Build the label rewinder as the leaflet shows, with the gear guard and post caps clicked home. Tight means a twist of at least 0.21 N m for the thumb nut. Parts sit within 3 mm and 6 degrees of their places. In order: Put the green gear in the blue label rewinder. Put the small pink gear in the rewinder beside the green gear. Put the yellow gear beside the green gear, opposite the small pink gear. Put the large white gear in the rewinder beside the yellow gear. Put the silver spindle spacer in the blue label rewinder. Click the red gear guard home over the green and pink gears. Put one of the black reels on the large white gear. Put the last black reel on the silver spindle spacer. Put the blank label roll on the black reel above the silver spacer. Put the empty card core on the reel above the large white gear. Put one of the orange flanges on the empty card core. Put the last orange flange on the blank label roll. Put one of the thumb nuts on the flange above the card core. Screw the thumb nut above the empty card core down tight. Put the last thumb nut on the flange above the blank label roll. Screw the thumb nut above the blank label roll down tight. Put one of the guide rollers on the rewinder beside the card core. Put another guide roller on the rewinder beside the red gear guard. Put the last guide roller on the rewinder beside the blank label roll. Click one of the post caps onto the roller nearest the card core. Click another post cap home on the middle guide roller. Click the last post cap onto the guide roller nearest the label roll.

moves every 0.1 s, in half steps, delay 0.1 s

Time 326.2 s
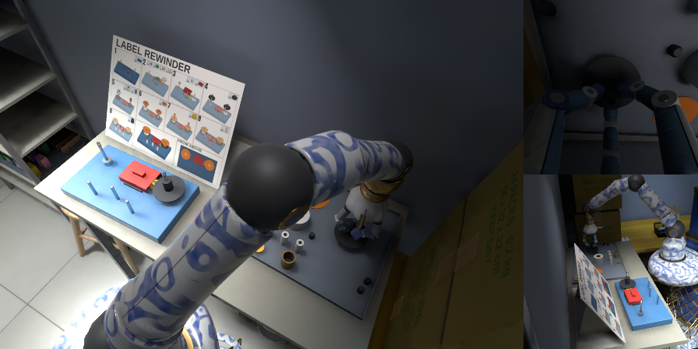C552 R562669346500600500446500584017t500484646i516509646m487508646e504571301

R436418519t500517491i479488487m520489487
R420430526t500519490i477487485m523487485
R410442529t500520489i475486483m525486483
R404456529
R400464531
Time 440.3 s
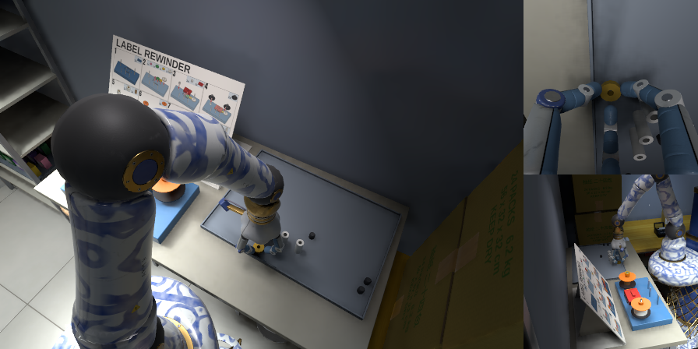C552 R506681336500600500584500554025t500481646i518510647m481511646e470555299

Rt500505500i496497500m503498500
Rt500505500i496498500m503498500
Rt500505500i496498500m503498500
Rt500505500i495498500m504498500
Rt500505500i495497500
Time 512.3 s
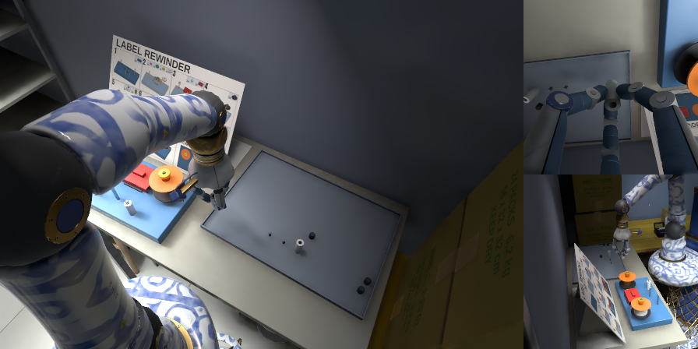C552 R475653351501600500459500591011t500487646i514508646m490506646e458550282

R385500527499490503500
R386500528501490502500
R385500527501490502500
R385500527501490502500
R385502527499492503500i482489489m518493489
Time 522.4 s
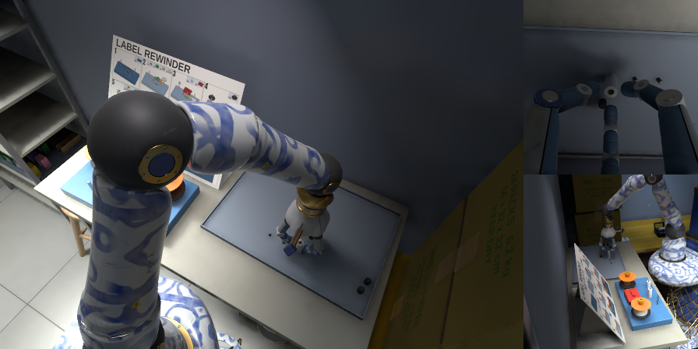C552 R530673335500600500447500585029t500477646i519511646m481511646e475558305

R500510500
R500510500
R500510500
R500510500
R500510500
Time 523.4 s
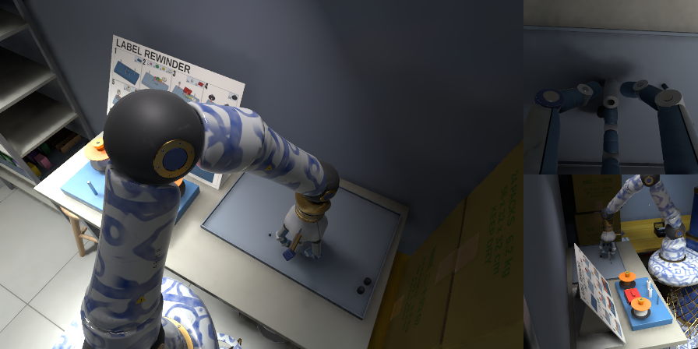C552 R530678336500600500447500585024t500480646i517510646m483510647e477560308

Rt500504500i497498500m504497500
R500500500t500504500i497498500m504497500
Rt500504500i497498500m504498500
Rt500504500i496498500m505498500
Rt500502499i497498499m504498498
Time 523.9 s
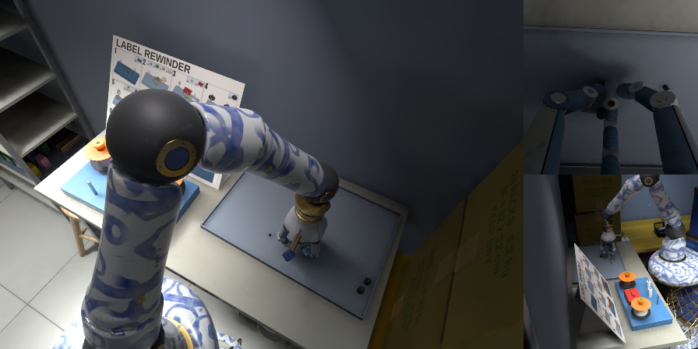C552 R530678336500600500447500585015t500485646i514508647m487507647e477560308

Rt500507496i490494494m511493493
Rt500512493i483490489m517490488
Rt500514493i482490489m518489488
Rm517490489
R500496500
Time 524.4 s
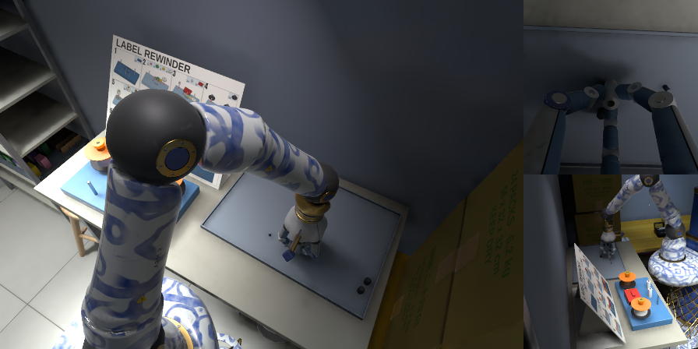C552 R530678336500600500447500585011t500486646i513507646m489506646e477560308

R500486500t500513493
R496470500
R486446502
R470428507
R449424514
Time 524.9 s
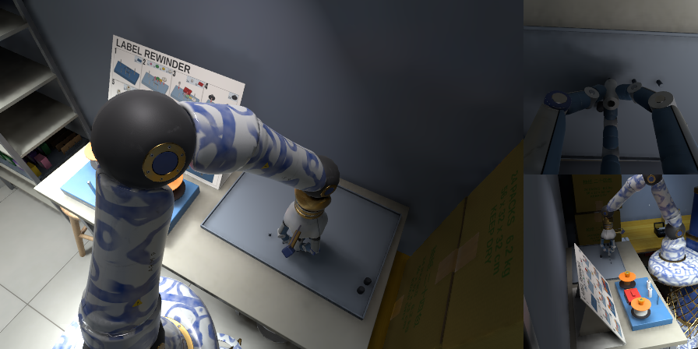C552 R528670336500600500447500585011t500486646i513507646m489506646e472556301

R427430519
R411442522
R404454525
R398466527
R397474528
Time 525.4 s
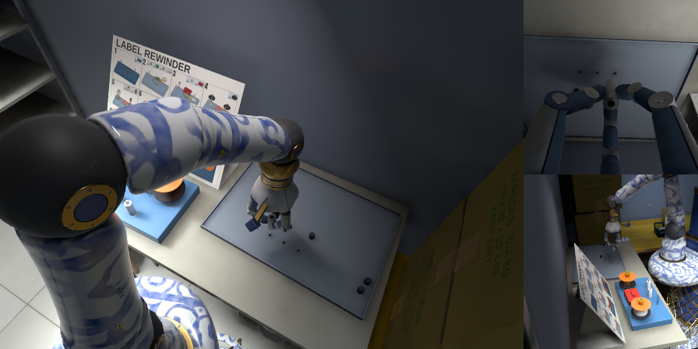C552 R507654341501600500447500585011t500486646i513507646m489506646e462551284

R394480527
R392484528
R392490528499498503500
R392494528
R390496529
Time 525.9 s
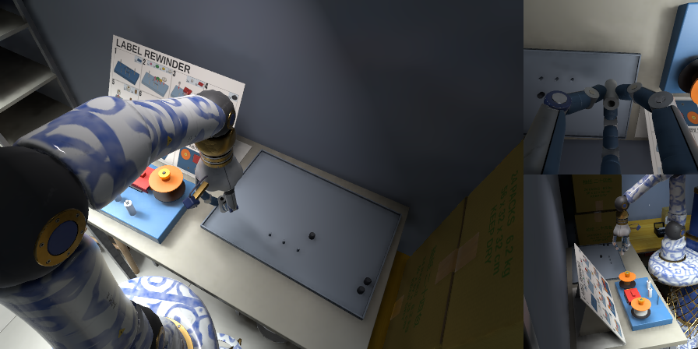C552 R480650348501600500447501585011t500486646i513507646m489506646e459550279

R390498529
R392500528502498504500
R392500528
R392500528i484489489
R390502529
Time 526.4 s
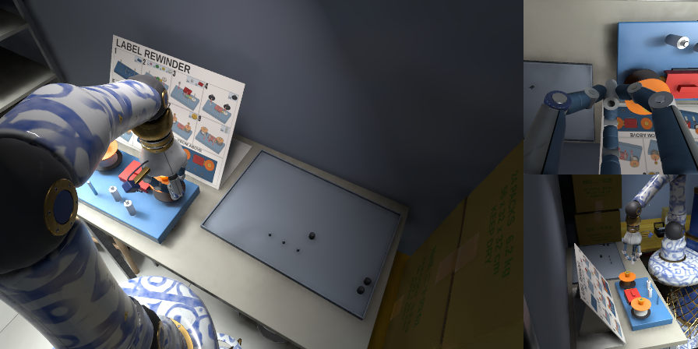C552 R451649355501600500446500584011t500486646i513507646m489506646e455551283

R390502529
R392500528
R392500528501498502500
R392502528
R392506528
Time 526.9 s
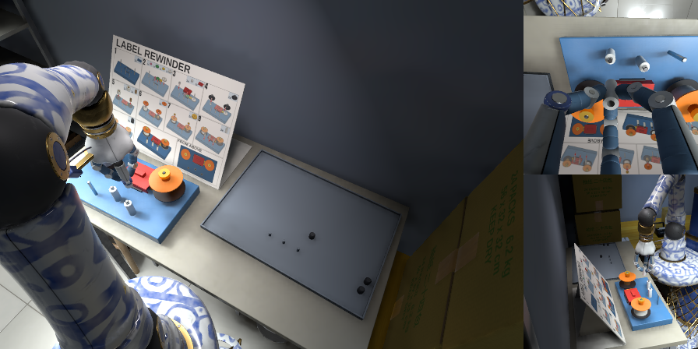C552 R423649362501600500445501584011t500486646i513507646m489506646e448553294

R398512525
R412518523
R431524517
R458526510
R480522504
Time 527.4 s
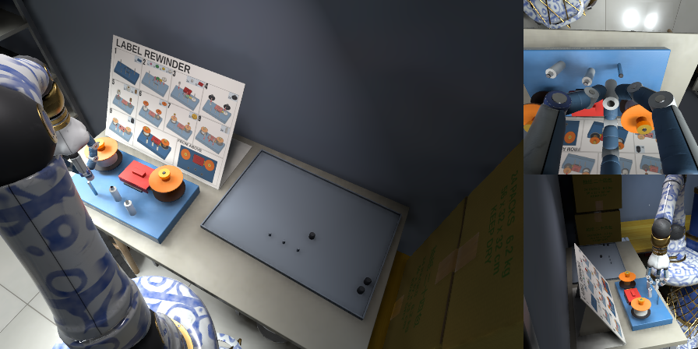C552 R401654368501600500445501584011t500486646i513507646m489506646e439558305

R495512502t500509496i489493494m511494494
hold
hold
hold
R500500500
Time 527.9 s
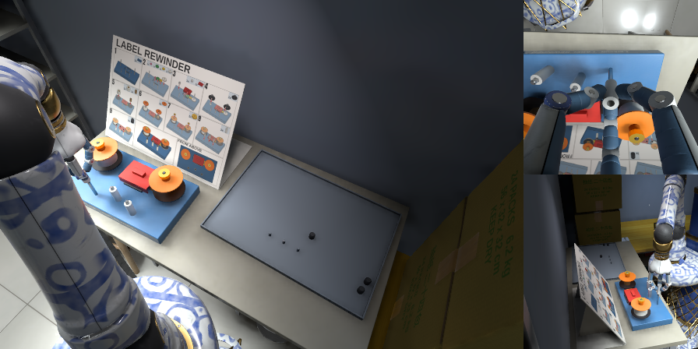C552 R400656368500600500445500584012t500485646i513507646m489506646e439558306

R502502499
R503506501e493500499
R501508502
R500510500
R500510500
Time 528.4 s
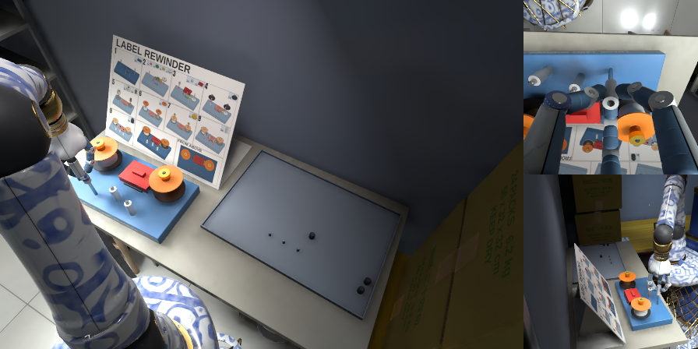C552 R400658368500600500445500584012t500485646i513507646m489506646e438559306

R500510500
R500512500t500510495i488493493m510493494
hold
R502504499
hold
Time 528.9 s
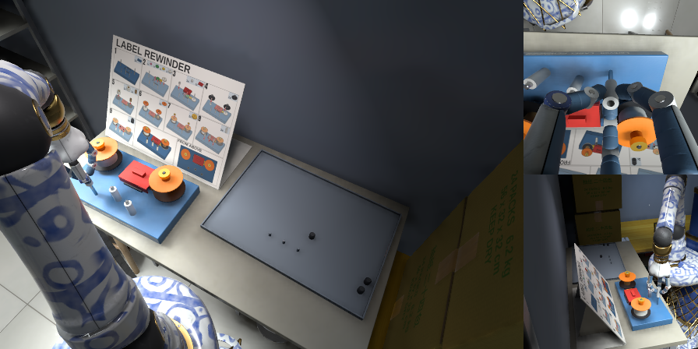C552 R400660368500600500445500584012t500486646i513507646m489506646e437559307

R500500500
hold
R500502500
R500506500
R500514500
R500522500
R500528500
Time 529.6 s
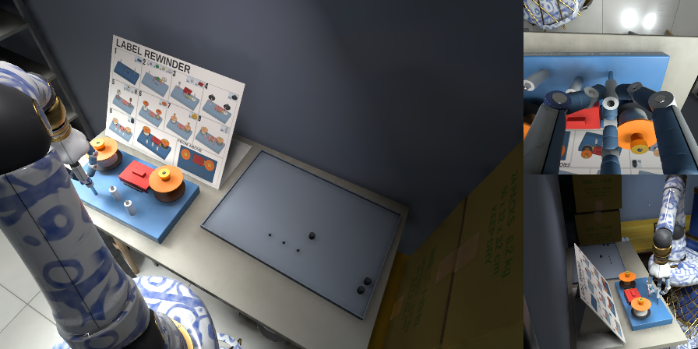C552 R400662368500600500445500584012t500486646i513507646m489506646e437560308

R500532500
R500532500
R500530500
R500524500
R502516499
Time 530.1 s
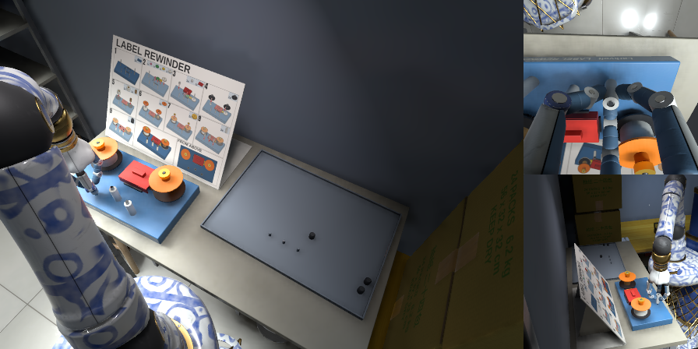C552 R400670368500600500445500584012t500486646i513507646m489506646e435562311

R500510500
hold
Rt500511494i487491492m512492493
Rt500512493i486490491m514491491
R500500500t500514493i484489490m516491490
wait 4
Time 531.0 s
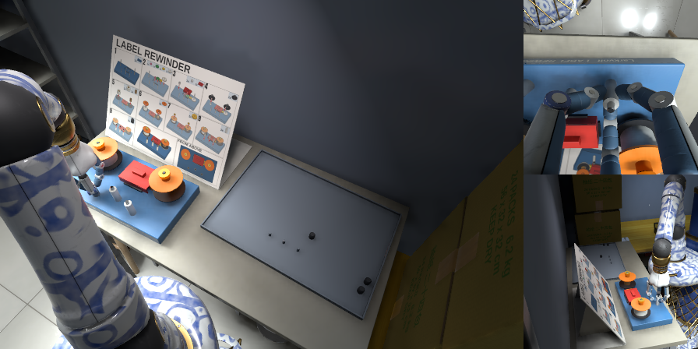C552 R400672368500600500445500584015t500484646i514508646m488506647e435562312

Rt500508496i491494495m509495495
Rt500501500i499499500m501499500
Rt500499500i501500500m499500500
Rt500498500i501501500m499501500
Rt500498499i502501499m498501499
Rt500498500
Rt500498500i502501500m498501500
Rm496502500
R500498500t500498501m497502501
R500494500i501501501m497502501
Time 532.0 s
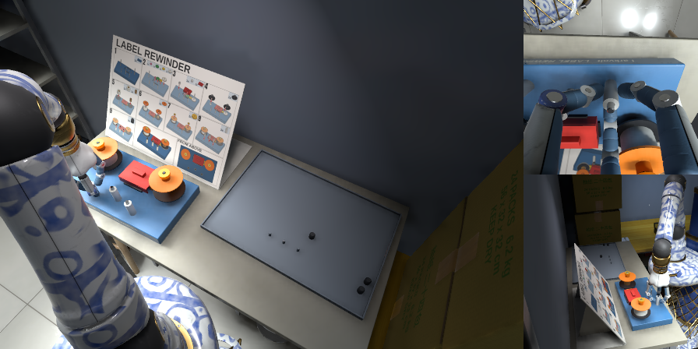C552 R400672368500600500445500584021t500481646i516509646m484509646e435562312

R501486497t500498501i501501501
R501476497t500499500i501501501m499501500
R500466500
R500458500i501500500
R500454500
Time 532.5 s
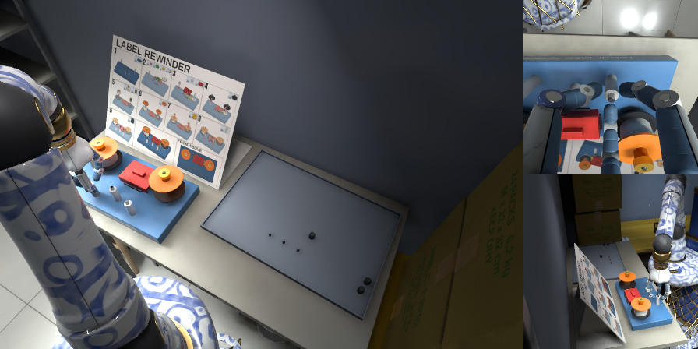C552 R400665368500600500445500584024t500480646i517510647m482510646e437560309

R500452500
R505452498
R519454494
R542456486
R575462478
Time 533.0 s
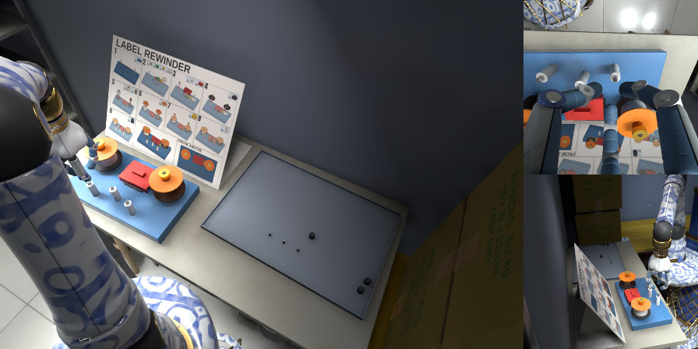C552 R404653367500600501445499584025t500480646i518510646m482510646e441556302

R588470472
R579478476
R554488483
R527494492
hold
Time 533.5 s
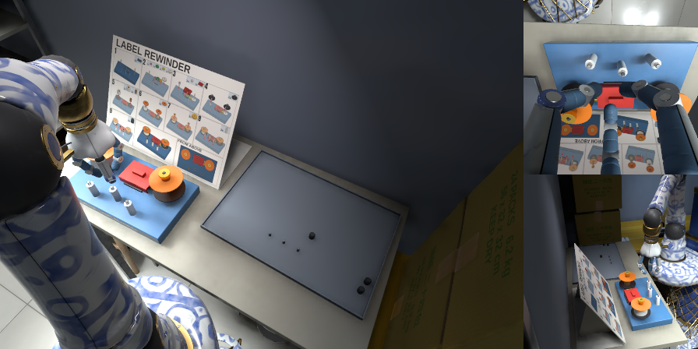C552 R421647362500600501445499584025t500480646i518510646m482510646e449552292

R500500500
hold
Rt500497501i502501501m498502501
Rt500484505i513508505m486508505
Rt500465506i532519506m467519506
Rt500449501i545526501m455526501
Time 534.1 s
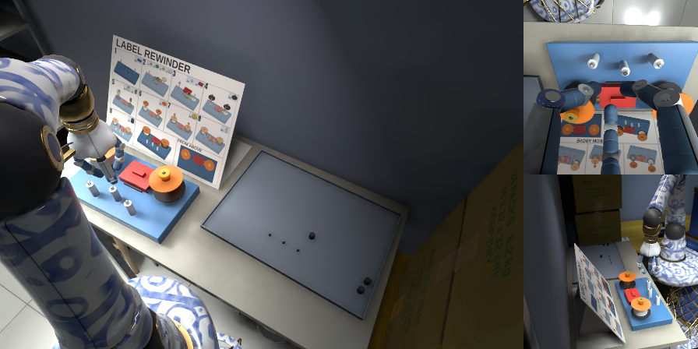C552 R421647362500600500445500584041t500471650i524514650m476514650e449552292

Rt500454495i541524495m459524495
Rt500470494
hold
hold
hold
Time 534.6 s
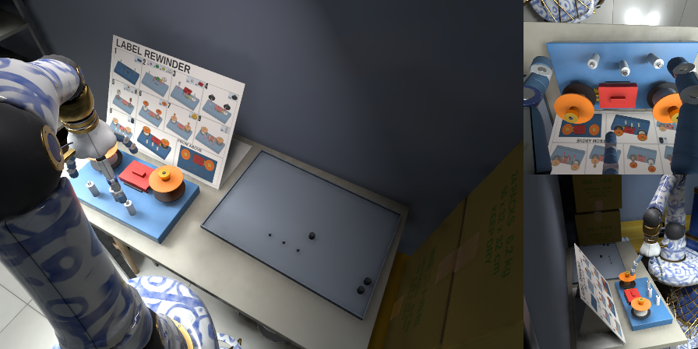C552 R421647362500600500445500584142t500417647i570540647m430541647e449552292

R515502495t500511500i496498500m504497500
R531504491500502500500t500513500i491495500m509494500
R538504488t500512499i490494500m510494500
R543504488500502500500t500508500i491494500m510495500
R556506482498504501500t500506500i491494500m510495500
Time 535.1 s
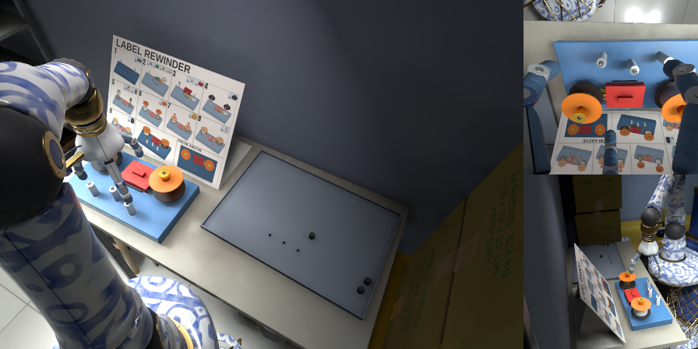C552 R427648360500600500446500584124t500430647i561535647m439535647e451552289

R571506478498506501500t500505500i490494500m510494500
R581508475499506498500t500505500i490495500m510494500
R585510474499506498500t500506500i490495500m510494500
R586510473499508498500t500507500i490494500m510494500
R585510474499508498500t500508500i490494500m510494500
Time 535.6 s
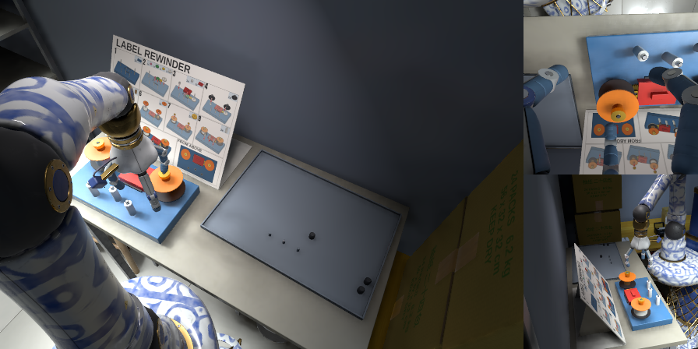C552 R446651354499600500450500587097t500439647i547527647m453527647e456550281

R585510474499506498500t500508500i490494497m510494496
R585510474499506498500t500509500i490494492m510494492
R585510474500508500500t500508500i490494489m510494488
R585512474499508498500t500509498i490494488m510494489
R585512474499508498500t500511493i490495493m510495493
